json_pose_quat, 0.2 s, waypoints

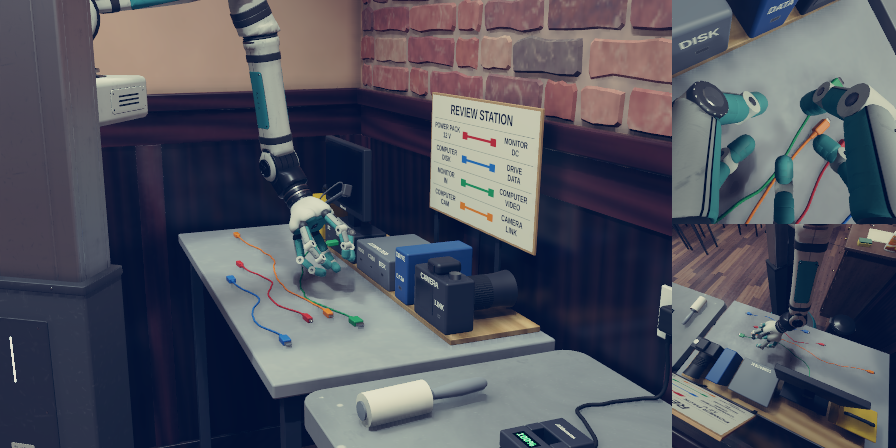R 300 -444 85, -33 -58 -74, -70 68 -22, 55, tips 0 -35 147, 34 -11 146, 21 29 147, -21 28 146, -34 -11 146. Base. Camera -1182 -823 550, 94 24 -24, 25 -97 -1
{"arm": {"position": [0.300, -0.444, 0.085], "rotation": [0.277, 0.331, -0.873, 0.228], "gripper": 0.055, "thumb": [0.000, -0.035, 0.147], "index": [0.034, -0.011, 0.146], "middle": [0.021, 0.029, 0.147], "ring": [-0.021, 0.028, 0.146], "little": [-0.034, -0.011, 0.146]}, "base": [0.000, 0.000, 0.000]}

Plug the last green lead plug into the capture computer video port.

{"arm": {"position": [0.266, -0.461, 0.080], "rotation": [0.295, 0.261, -0.896, 0.205], "gripper": 0.054, "thumb": [0.000, -0.035, 0.146], "index": [0.033, -0.011, 0.146], "middle": [0.021, 0.028, 0.146], "ring": [-0.021, 0.029, 0.146]}}
